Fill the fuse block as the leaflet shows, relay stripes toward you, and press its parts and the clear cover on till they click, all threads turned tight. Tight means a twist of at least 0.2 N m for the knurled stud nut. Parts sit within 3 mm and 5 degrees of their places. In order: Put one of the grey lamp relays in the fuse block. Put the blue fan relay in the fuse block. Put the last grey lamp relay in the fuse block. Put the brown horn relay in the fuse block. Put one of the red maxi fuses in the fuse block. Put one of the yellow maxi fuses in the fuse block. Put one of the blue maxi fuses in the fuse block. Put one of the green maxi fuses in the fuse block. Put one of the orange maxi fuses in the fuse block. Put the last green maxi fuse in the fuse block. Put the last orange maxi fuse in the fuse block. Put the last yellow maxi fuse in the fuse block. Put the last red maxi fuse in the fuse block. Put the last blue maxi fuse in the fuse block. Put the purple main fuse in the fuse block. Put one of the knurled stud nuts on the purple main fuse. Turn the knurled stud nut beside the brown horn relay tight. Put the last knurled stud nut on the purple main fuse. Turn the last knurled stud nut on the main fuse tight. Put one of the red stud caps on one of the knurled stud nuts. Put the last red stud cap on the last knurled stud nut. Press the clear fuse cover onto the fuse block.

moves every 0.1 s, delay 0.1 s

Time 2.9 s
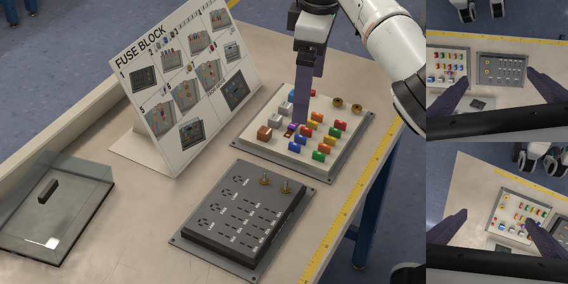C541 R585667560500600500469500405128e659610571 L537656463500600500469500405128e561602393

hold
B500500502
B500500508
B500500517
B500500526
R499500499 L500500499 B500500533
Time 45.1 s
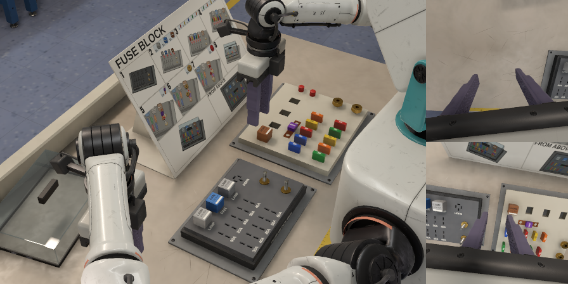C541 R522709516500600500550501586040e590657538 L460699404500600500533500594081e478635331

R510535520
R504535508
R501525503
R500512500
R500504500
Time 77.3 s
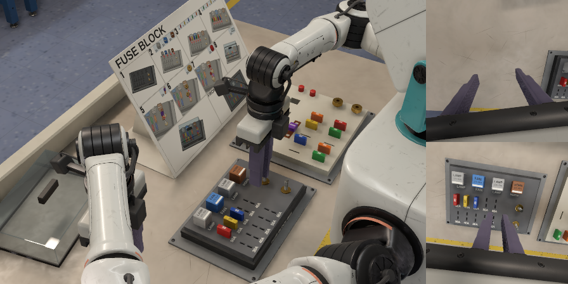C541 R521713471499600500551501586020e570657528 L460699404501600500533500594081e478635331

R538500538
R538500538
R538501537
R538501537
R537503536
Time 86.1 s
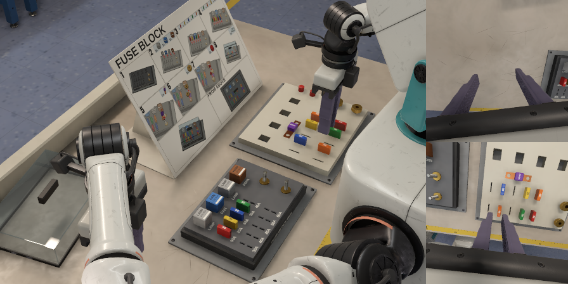C541 R559716511499600499551501586020e627658541 L460699404500600500533500594081e478635331

R500521501
R500510500e500499500
hold
R500500500
hold
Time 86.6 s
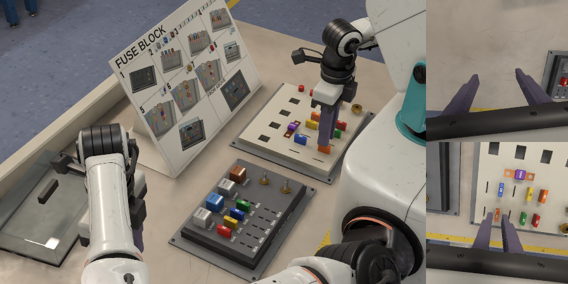C541 R560724512500600500551500586020e629661541 L460699404500600500533500594081e478635331

R500501500
R500507500
R500513500
R500515500
R500514500
R500509500
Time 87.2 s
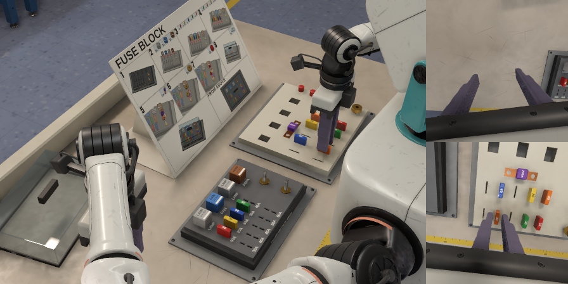C541 R560729512500600500551500586020e629662541 L460699404500600500533500594081e478635331

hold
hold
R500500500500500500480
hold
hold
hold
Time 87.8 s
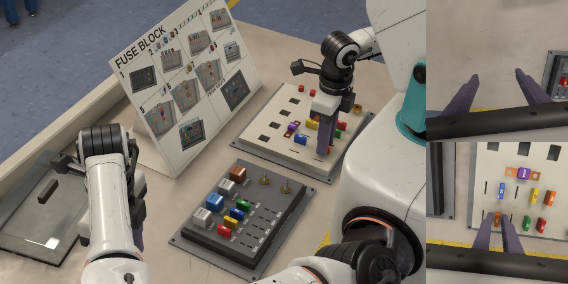C541 R560731512500600500551500586020e629663541 L460699404500600500533500594081e478635331

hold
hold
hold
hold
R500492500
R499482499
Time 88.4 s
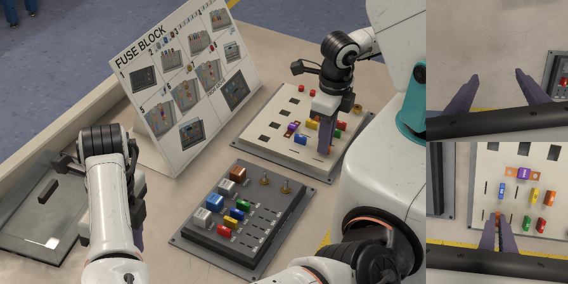C541 R560731512500600500551500586008e629663541 L460699404500600500533500594081e478635331

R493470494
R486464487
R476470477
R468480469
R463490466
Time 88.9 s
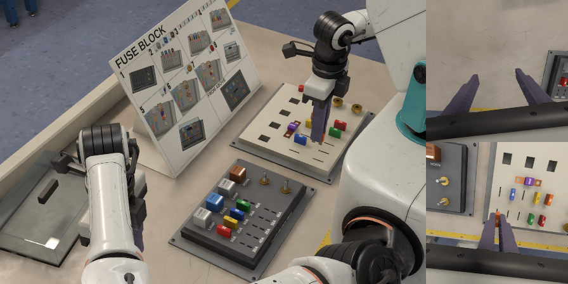C541 R552716505500600500551500586008e619659542 L460699404500600500533500594081e478635331

R461496464e441495492
R462499463e446495488
R462500464e447496483
R461502464
R461504465
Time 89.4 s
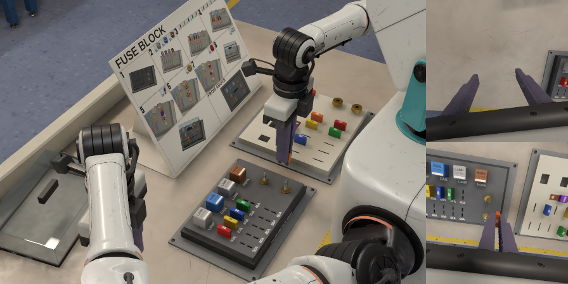C541 R531714485501600500551500586008e588656537 L460699404500600500533500594081e478634331

R464509467
R469515470
R480518480
R490517491
R497510498
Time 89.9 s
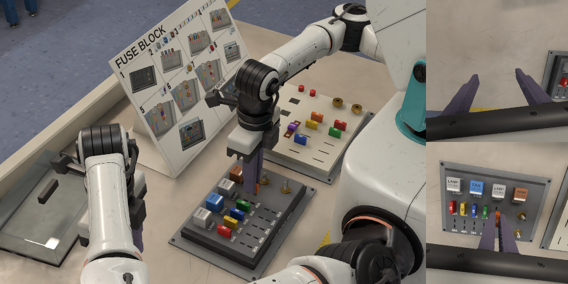C541 R515721470500600500551500586008e567659525 L460699404500600500533500594081e478634331

R499504500
hold
hold
R500502500
R500505500
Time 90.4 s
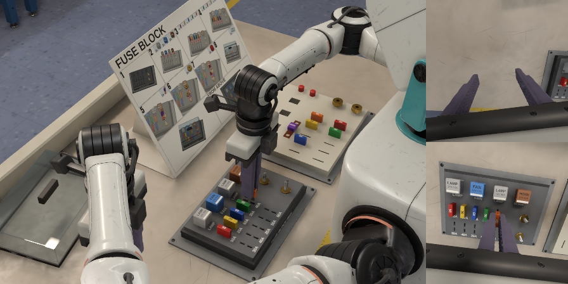C541 R515723470500600500551500586008e567660525 L460699404500600500533500594081e478634331

R500507500
R500507500
R500509500
R500510500
R500511500
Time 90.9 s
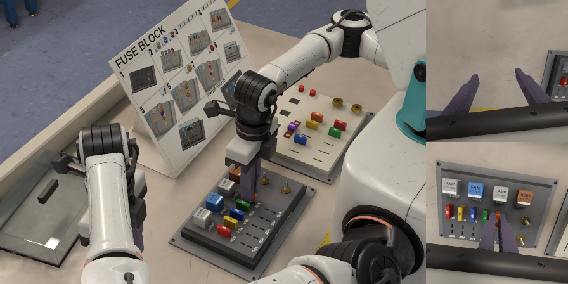C541 R515726470500600500551500586008e567662525 L460699404500600500533500594081e478634331

R501512500
R501512500
hold
R500503500
R500499500
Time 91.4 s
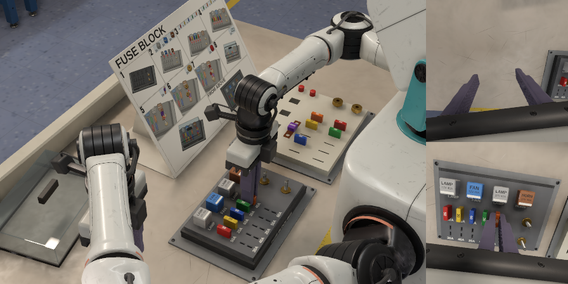C541 R515728470499600500551500586008e567663525 L460699404500600500533500594081e478634331

R501498500
hold
hold
R500498500500500500510
R500498500500500500507
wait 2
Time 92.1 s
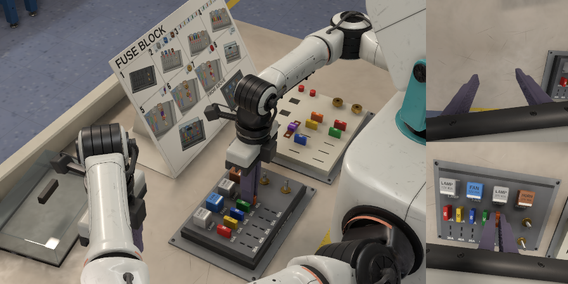C541 R515728470499600500551501586008e567663525 L460699404500600500533500594081e478634331

hold
hold
R500495500
R500487500
R502475501
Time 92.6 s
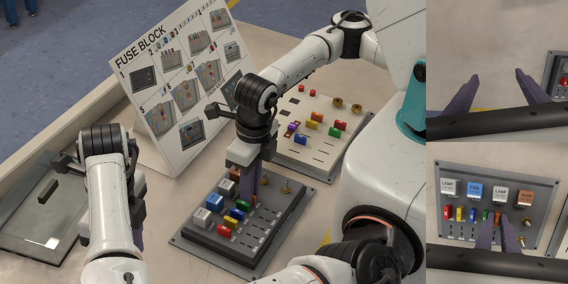C541 R515726470499600500551501586015e567662525 L460699404500600500533500594081e478634331

R505464504
R513465514500500499505
R525480527
R534494536
R537499539500500500500
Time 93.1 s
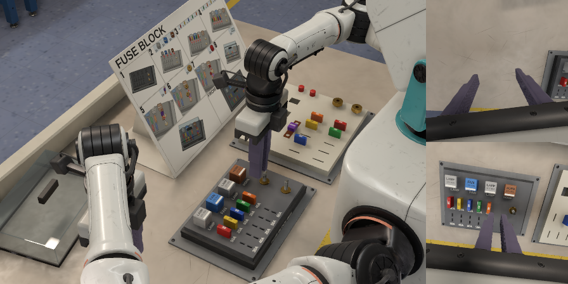C541 R521712476500600500551500586015e573655530 L460699404501600500533500594081e478634331

R537500539
R537500538
R537501539
R537501539
R537500539
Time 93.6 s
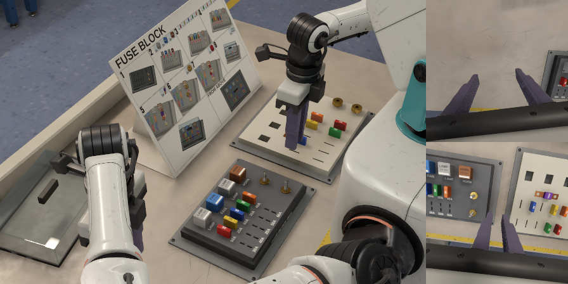C541 R541711498499600500551501586020e602657541 L460699404501600500533500594081e478634331

R537500539
R537500539
R536500539
R531509533
R522525524
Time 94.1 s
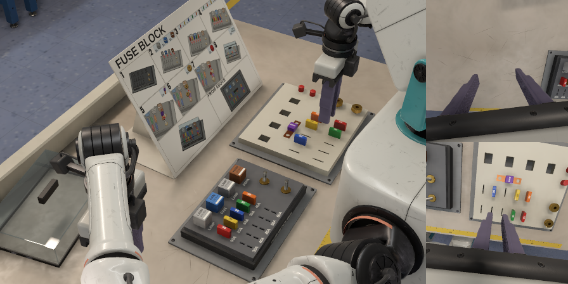C541 R561711519499600499551501586020e633658540 L460699404501600500533500594081e478634331

R513531514
R505526505
R501517501
hold
hold
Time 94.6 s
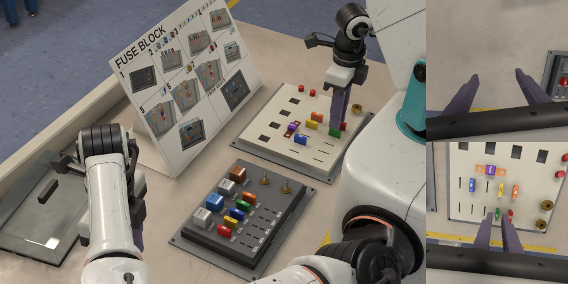C541 R568724526500600499551501586020e642660537 L460699404500600500533500594081e478634331

hold
R500507500
R500513500
R500516499
R499514500
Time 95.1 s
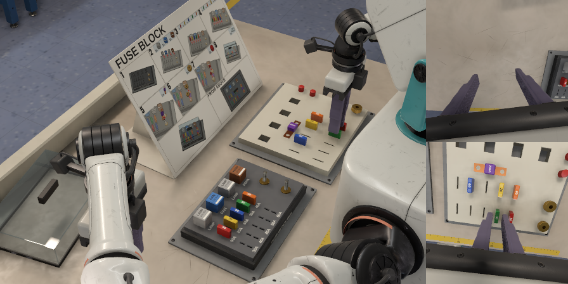C541 R568727526500600500551500586020e642661537 L460699404500600500533500594081e478634331

R499509500
R500503500
hold
R500500500500500500480
R500500500
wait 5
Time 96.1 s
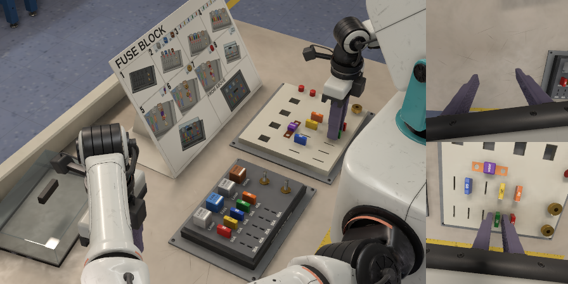C541 R568731526500600500551500586020e642662537 L460699404500600500533500594081e478634331

hold
hold
hold
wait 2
R500491500e500493501
R499480499e499491501
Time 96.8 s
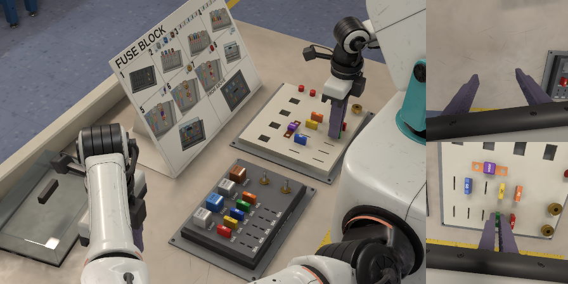C541 R568731526500600500551500586008e642662537 L460699404500600500533500594081e478634331

R494469491
R488464481
R481470470
R474481461
R471491456
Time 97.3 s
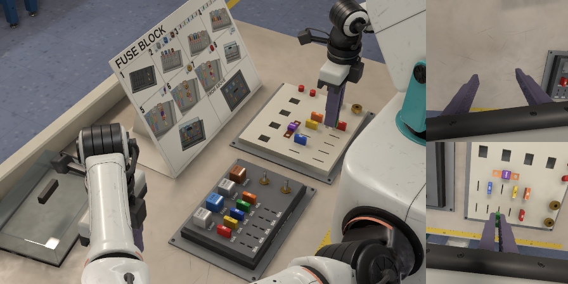C541 R561715516500600500551500586008e634658540 L460699404500600500533500594081e478635331

R470497454
R470499454
R470500454
R470500454e442497490
R470500454e443496484
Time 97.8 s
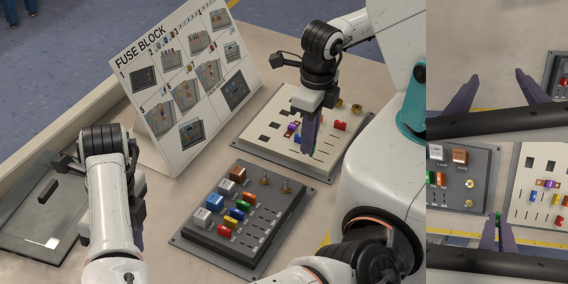C541 R545714491501600500551499586008e603658541 L460699404500600500533500594081e478635331

R470500454e445497480
R469500454e448498476
R469500454e450496471
R470500454
R470501455
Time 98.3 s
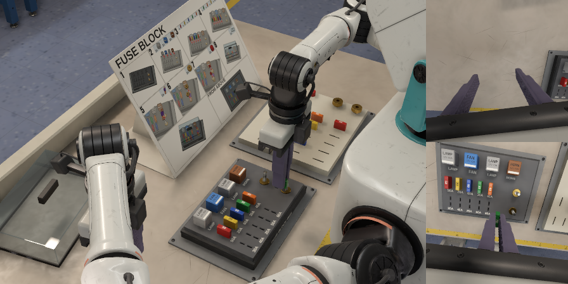C541 R528714465501600500551499586008e572656529 L460699404500600500533500594081e478635331

R470503455
R471509457
R474515462
R483518475
R492517489
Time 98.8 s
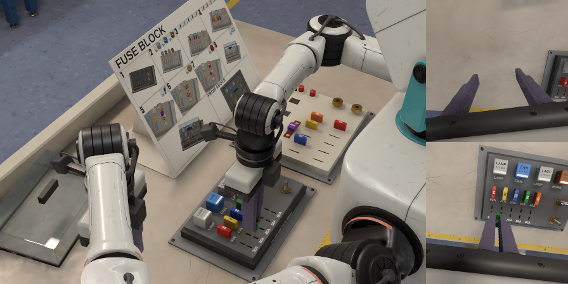C541 R513718443501600500551499586008e552656509 L460699404500600500533500594081e478635331

R497511497
hold
hold
hold
R499503500
R499506500
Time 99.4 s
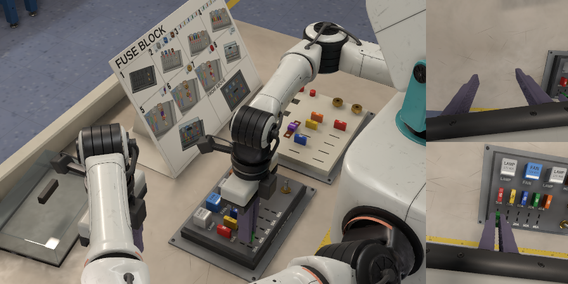C541 R512722441500600500551500586008e550659506 L460699404500600500533500594081e478635331

R500507500
R500507500
R500508501
R500510500
R500512500
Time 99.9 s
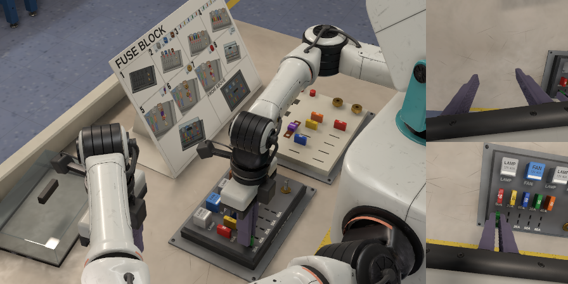C541 R512726441500600500551500586008e550660506 L460699404500600500533500594081e478635331

R500512500
R500512500
hold
R500503500
R500499500
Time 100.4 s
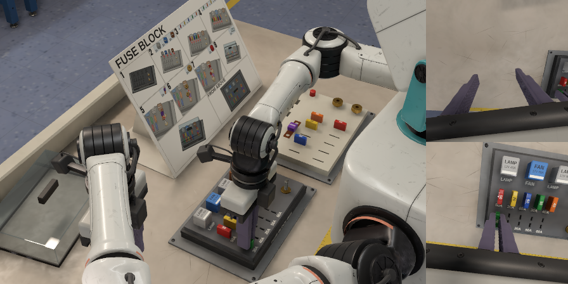C541 R512728441500600500551500586008e550661506 L460699404500600500533500594081e478635331

R500498500
hold
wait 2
R500497500500500500510
R500497500500500500507
hold
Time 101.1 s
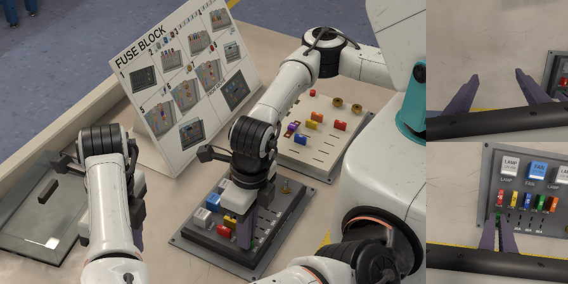C541 R512728441500600500551500586008e550661506 L460699404500600500533500594081e478635331

hold
R501499500
R500493500
R500483501
R502470503
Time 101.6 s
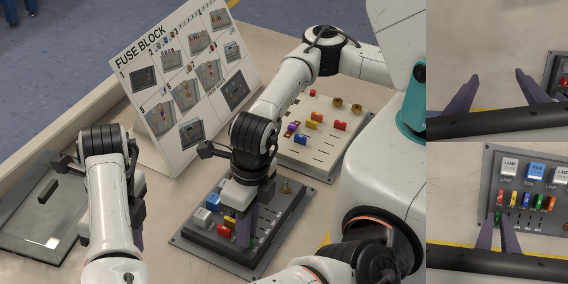C541 R512725441500600500551500586015e550660506 L460699404500600500533500594081e478635331

R505462508500500500505
R511471524
R518487539
R522497547
R523500548
